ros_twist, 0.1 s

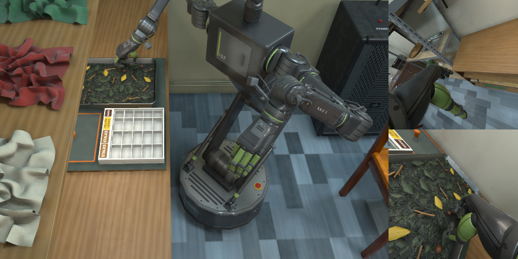R 272 -467 49, 2 0 -100, 90 -43 2, 13, tips 17 27 106, 18 66 108, 6 43 74, -10 40 66, -22 39 60. L 462 374 385, 0 0 -100, -100 0 0, 96, tips 15 12 123, 21 -106 124, 4 -106 125, -13 -107 122, -28 -104 102. Base. Camera 1019 697 1231, -47 -44 -77, -72 69 5

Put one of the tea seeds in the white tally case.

right_twist: {linear: {x: 0.006, y: -0.001, z: -0.010}, angular: {x: 0.00, y: 0.00, z: 0.00}}
right_gripper: {position: 0.013}
right_thumb: {thumb_x: 0.000, thumb_y: 0.000, thumb_z: 0.000}
right_index: {index_x: 0.000, index_y: 0.000, index_z: 0.000}
right_middle: {middle_x: 0.000, middle_y: 0.000, middle_z: 0.000}
right_ring: {ring_x: 0.000, ring_y: 0.000, ring_z: 0.000}
right_little: {little_x: 0.000, little_y: 0.000, little_z: 0.000}
left_twist: {linear: {x: 0.000, y: 0.000, z: 0.000}, angular: {x: 0.00, y: 0.00, z: 0.00}}
left_gripper: {position: 0.096}
left_thumb: {thumb_x: 0.000, thumb_y: 0.000, thumb_z: 0.000}
left_index: {index_x: 0.000, index_y: 0.000, index_z: 0.000}
left_middle: {middle_x: 0.000, middle_y: 0.000, middle_z: 0.000}
left_ring: {ring_x: 0.000, ring_y: 0.000, ring_z: 0.000}
left_little: {little_x: 0.000, little_y: 0.000, little_z: 0.000}
cmd_vel: {linear: {x: 0.000, y: 0.000}, angular: {z: 0.00}}
